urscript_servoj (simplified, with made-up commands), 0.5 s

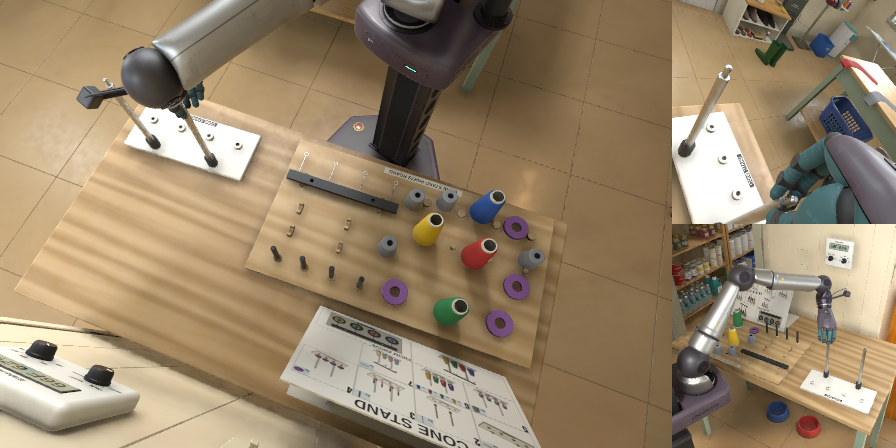R joints -12 50 -34 62 -9 86 110, 600 -158 238, 1 0 -100, -53 -85 0, 6, tips 15 37 124, 21 59 125, 3 58 125, -13 53 122, -27 56 109. Torso joints 754. Base. Camera 764 361 871, -27 -20 -94, -65 76 2
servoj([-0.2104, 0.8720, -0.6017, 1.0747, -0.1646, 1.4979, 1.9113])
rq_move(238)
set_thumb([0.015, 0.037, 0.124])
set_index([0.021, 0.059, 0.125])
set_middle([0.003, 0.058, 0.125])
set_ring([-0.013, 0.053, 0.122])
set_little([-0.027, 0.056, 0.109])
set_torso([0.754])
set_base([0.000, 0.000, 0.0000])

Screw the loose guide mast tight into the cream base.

servoj([-0.2712, 0.6699, -0.5550, 1.4018, -0.3474, 1.0321, 1.5314])
rq_move(221)
set_thumb([0.015, 0.034, 0.124])
set_index([0.020, 0.061, 0.125])
set_middle([0.003, 0.061, 0.125])
set_ring([-0.013, 0.057, 0.122])
set_little([-0.027, 0.060, 0.109])
set_base([0.000, 0.000, 0.0006])
